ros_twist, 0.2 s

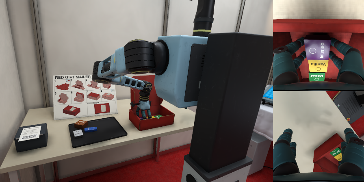R 365 -252 905, 0 0 -100, -71 71 0, 112, tips 18 -66 131, 19 66 131, -19 66 131, -19 -66 131. L 408 29 811, -1 0 -100, 100 0 -1, 48, tips 19 30 131, 19 -34 131, -19 -34 131, -19 31 131. Base. Camera -403 460 1273, 87 -40 -28, -41 -91 4

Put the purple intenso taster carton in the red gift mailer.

right_twist: {linear: {x: 0.000, y: 0.000, z: 0.000}, angular: {x: 0.00, y: 0.00, z: 0.00}}
right_gripper: {position: 0.112}
right_thumb: {thumb_x: 0.000, thumb_y: 0.000, thumb_z: 0.000}
right_index: {index_x: 0.000, index_y: 0.000, index_z: 0.000}
right_middle: {middle_x: 0.000, middle_y: 0.000, middle_z: 0.000}
right_ring: {ring_x: 0.000, ring_y: 0.000, ring_z: 0.000}
left_twist: {linear: {x: -0.001, y: -0.019, z: -0.006}, angular: {x: 0.00, y: 0.00, z: 0.00}}
left_gripper: {position: 0.034}
left_thumb: {thumb_x: 0.000, thumb_y: 0.000, thumb_z: 0.000}
left_index: {index_x: 0.000, index_y: 0.000, index_z: 0.000}
left_middle: {middle_x: 0.000, middle_y: 0.000, middle_z: 0.000}
left_ring: {ring_x: 0.000, ring_y: 0.000, ring_z: 0.000}
cmd_vel: {linear: {x: 0.000, y: 0.000}, angular: {z: 0.00}}
